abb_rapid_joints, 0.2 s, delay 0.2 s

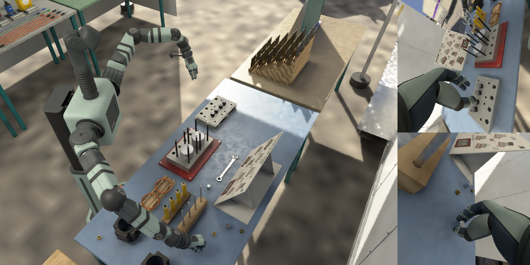R joints 90 56 34 66 -5 -13 -94, 553 -455 44, 13 -17 -98, 85 53 2, 11, tips 13 27 104, 20 50 105, 6 53 105, -8 34 51. L joints 155 73 18 80 54 -45 -140, 452 477 282, 13 5 -99, -49 87 -2, 23, tips 13 -21 104, 20 -57 106, 6 -57 105, -8 -34 55. Torso joints 801. Base. Camera 619 -1018 1428, -6 67 -74, 100 8 -1
T_ROB_R: MoveAbsJ [89.8,56.0,33.7,65.9,-5.3,-12.6,-93.9], vmax, fine, tool0;
T_ROB_R: g_MoveTo 11.4;
T_ROB_R: Set_thumb [13.2,27.3,103.8];
T_ROB_R: Set_index [20.3,49.8,104.6];
T_ROB_R: Set_middle [5.6,52.7,105.2];
T_ROB_R: Set_ring [-8.3,33.9,50.5];
T_ROB_L: MoveAbsJ [155.3,73.4,18.0,79.7,53.7,-44.9,-140.1], vmax, fine, tool0;
T_ROB_L: g_MoveTo 23.3;
T_ROB_L: Set_thumb [12.6,-21.3,104.3];
T_ROB_L: Set_index [20.3,-57.4,105.9];
T_ROB_L: Set_middle [5.6,-56.9,105.4];
T_ROB_L: Set_ring [-8.4,-33.6,55.1];
Set_torso [800.6];
Set_base [0.0,0.0,0.0];

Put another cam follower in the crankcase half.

T_ROB_R: MoveAbsJ [90.5,56.2,33.4,66.4,-4.9,-12.6,-94.0], vmax, fine, tool0;
T_ROB_R: g_MoveTo 0.0;
T_ROB_R: Set_thumb [13.2,33.2,102.1];
T_ROB_R: Set_index [19.8,47.5,103.9];
T_ROB_R: Set_middle [5.5,48.7,103.8];
T_ROB_R: Set_ring [-8.3,34.9,48.4];
T_ROB_L: g_MoveTo 23.4;
T_ROB_L: Set_thumb [12.5,-21.2,104.3];
T_ROB_L: Set_index [20.3,-57.1,105.9];
T_ROB_L: Set_middle [5.6,-56.2,105.4];
T_ROB_L: Set_ring [-8.4,-33.7,54.9];
Set_base [-0.1,0.0,0.0];
